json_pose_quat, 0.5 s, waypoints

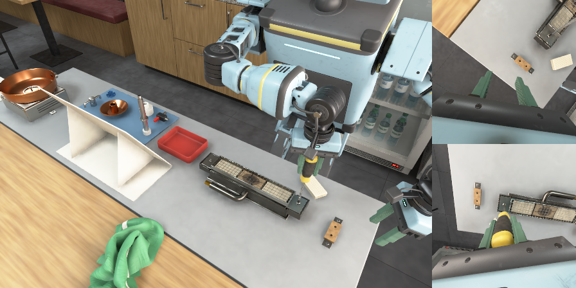R 414 137 200, -1 0 -100, 39 -92 0, 29. L 458 344 153, 16 -34 -93, -90 -44 1, 51. Base. Camera 1013 268 802, -60 -44 -67, -58 82 -1
{"right": {"position": [0.414, 0.137, 0.200], "rotation": [0.000, 0.980, 0.200, -0.003], "gripper": 0.029}, "left": {"position": [0.458, 0.344, 0.153], "rotation": [0.103, 0.834, -0.518, 0.161], "gripper": 0.051}, "base": [0.000, 0.000, 0.000]}

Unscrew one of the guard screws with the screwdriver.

{"right": {"position": [0.412, 0.135, 0.207], "rotation": [-0.002, 0.811, 0.586, -0.002], "gripper": 0.000}, "left": {"position": [0.458, 0.344, 0.152]}}
